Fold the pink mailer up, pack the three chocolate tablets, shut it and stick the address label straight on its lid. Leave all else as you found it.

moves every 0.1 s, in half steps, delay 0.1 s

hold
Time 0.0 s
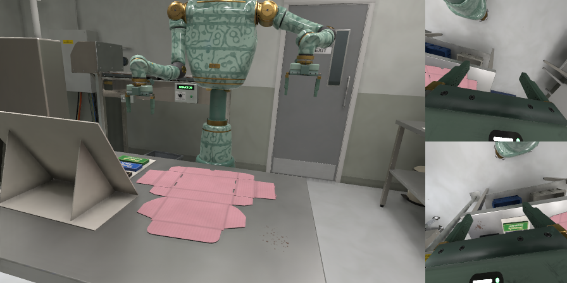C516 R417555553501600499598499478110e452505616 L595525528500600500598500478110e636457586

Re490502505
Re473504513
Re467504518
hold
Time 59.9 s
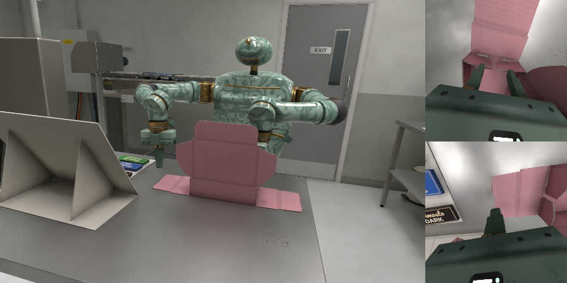C516 R456586458501600492598497482000e429529530 L538584439499600498474498403049e605531468

R484558501506492502500
R496538498
R500526498
R500524498
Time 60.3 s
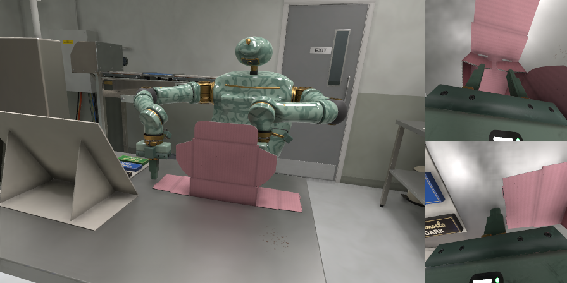C516 R452597459499600496598500483000e429534530 L538584439499600498474498403049e605531468

R500516498
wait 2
R500508496
R502506496500498500500
R514504493e504494494
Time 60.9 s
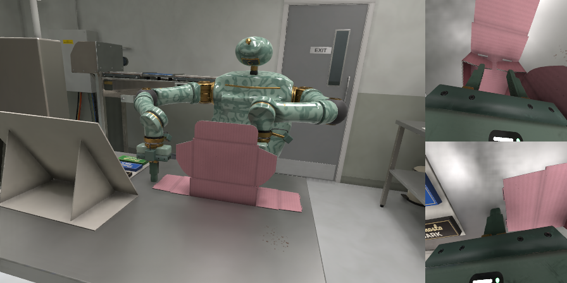C516 R452599459499600496598500483000e429535529 L538584439499600498474498403049e605532468

R525504489
R523504489
hold
hold
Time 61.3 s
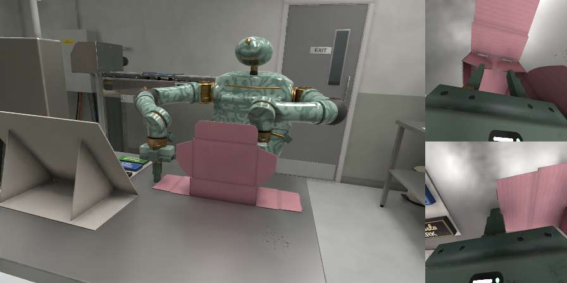C516 R455599459498600496599501483000e431534528 L537584439499600498474498403049e605532468

R508504494
R512504495
hold
R512504495
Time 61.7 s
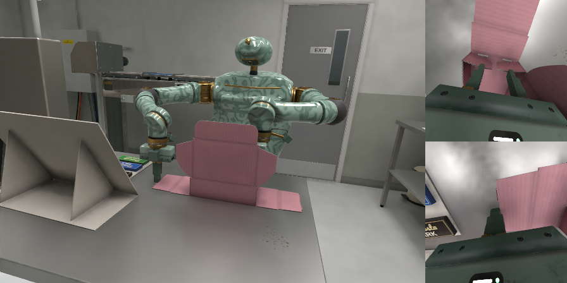C516 R455599459498600496599501483000e431534528 L537584439499600498474498403049e605532468

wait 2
R508500494
R506498496496500498500
R506494496484500501500
R506488496470500504500
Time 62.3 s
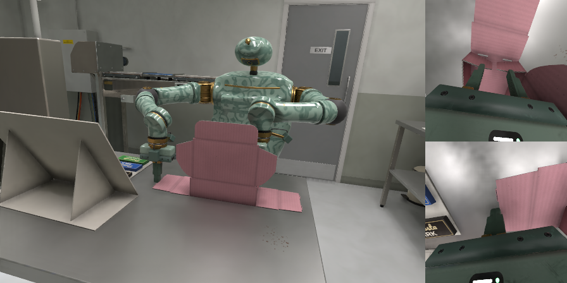C516 R455599458498600495599502483000e431534528 L537584439499600498474498403049e605531468

R508484496464500506500
R510482499464504506500
R510480499470514500500
R512478499476522493500
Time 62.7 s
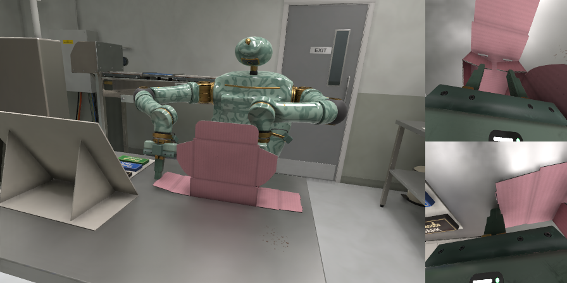C516 R456596458492596472598503481000e425534536 L537585439499600499474498403049e605532468

R512480497483518475500
R514480497488506459500
R514482495492498452500
R514482495495494450500
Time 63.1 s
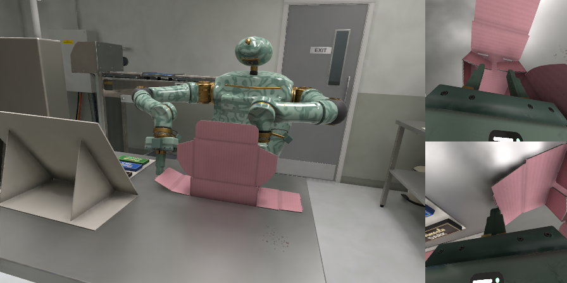C516 R457591458503592460594485470000e421535543 L537585439499600499474498403049e605532468

R516482493495492450500
R518480491495492450500
R525480489496490452500
R533478488498488454500
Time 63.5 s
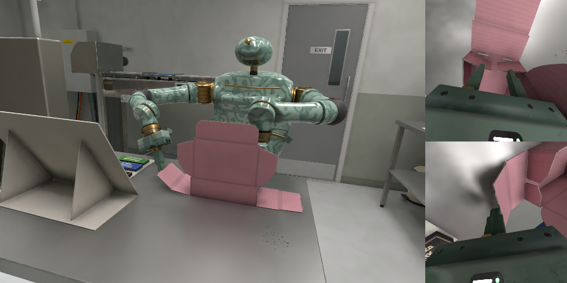C516 R460587458537583458584451476000e418538549 L537585439499600498474498403049e605532468

R543480484502488464500
R545482484507488474500
R533490488
R514496493502496496500
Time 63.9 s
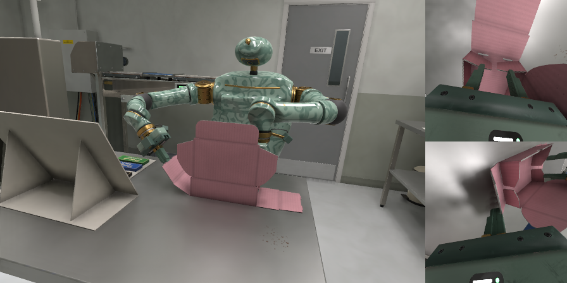C516 R468583455561570464569430482000e420542546 L537585439499600499474498403049e605532468

hold
R500502498
hold
hold
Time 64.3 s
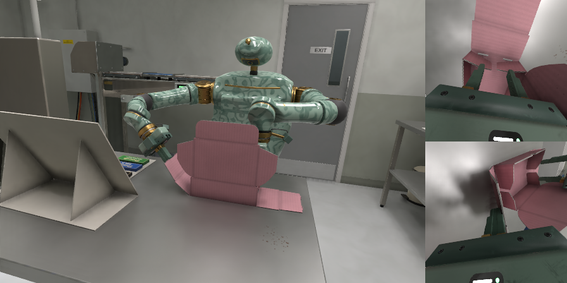C516 R470582455563570466568429482000e421542545 L537585439499600498474498403049e605532468

R508500494500496500540
R518496491500492500540
R525494489500490502540
R529494487500492502513
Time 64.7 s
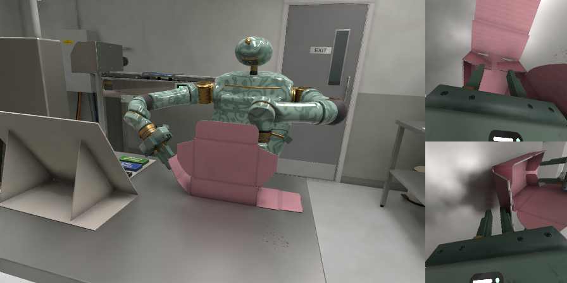C516 R471582454564569468569429485034e422542543 L537585439499600498474498403049e605532468

R539492484
R549490478e516490469
R555496475e520492465
R555502475e522498467
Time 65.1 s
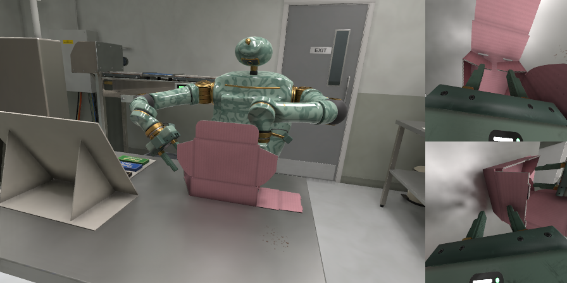C516 R479580452565570470570430487046e424541538 L537585439499600498474498403049e605532468

R551510477498500500500
R543518478496502506500
R531524482491510524500
R519528485486514543500
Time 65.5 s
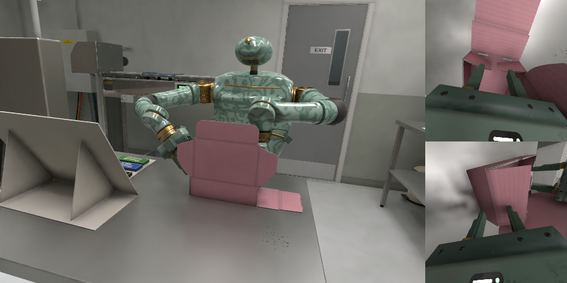C516 R489581447563571469571431488046e429542532 L537585439499600498474498403049e605531468

R509530488481516555500
R503530490481518559500
R498530492481518559500
R492530494479518559500
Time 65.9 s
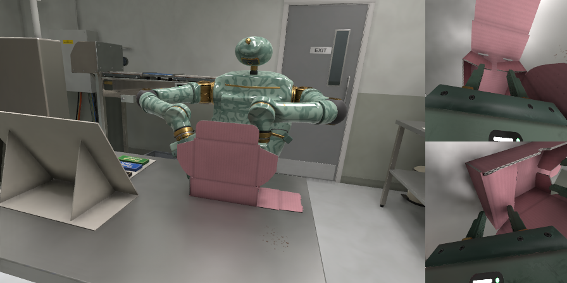C516 R492587445531583454590458485047e431535528 L537585439499600499474498403050e604532468

R486530495479518559500 L504520498502500498500
R482528497479518555500
R486518497486512535500
hold
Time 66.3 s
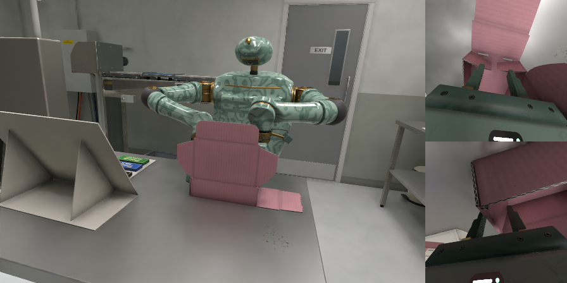C516 R490592444490579439597494477047e438533520 L537585439499600499474499403050e604531468

R496504498500502504500
hold
hold
R498502498502500500460
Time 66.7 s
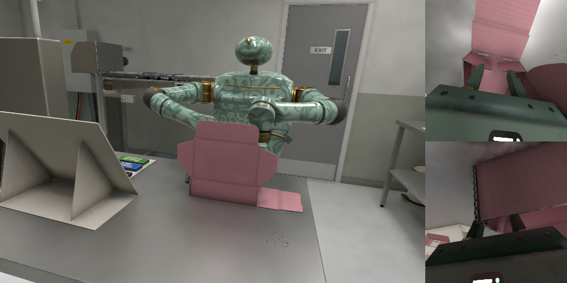C516 R489593444484576438597500475047e440533518 L537585439499600499474499403050e604531468

R498502498502500500460
R500502498500500500460
R498500498500500500489
R500500498
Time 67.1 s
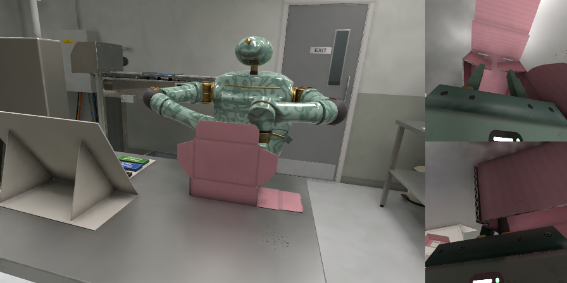C516 R489593444484577438597499475009e440533518 L537585438499600499474499403050e604531468

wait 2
R500508498500500502506
R500516498
R500524498
R500532498
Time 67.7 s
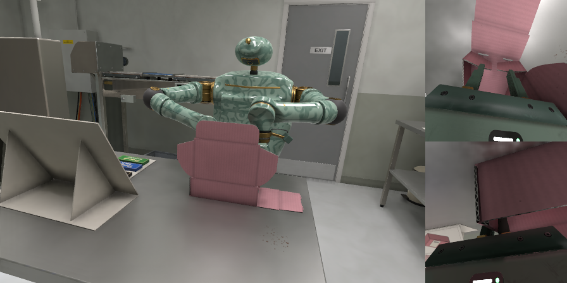C516 R489593444484577438597500475009e440533518 L537585438499600499474499403050e604531468

R500538500
R500542500
R500538498
R500536498502500500506
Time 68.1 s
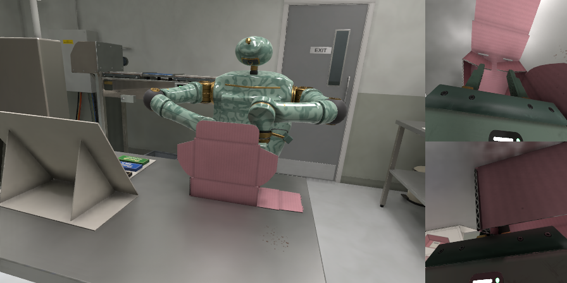C516 R489595444484576438597500475009e440534518 L538585439499600499474498403050e604532468

R500530498
R500524498
R500522498
hold
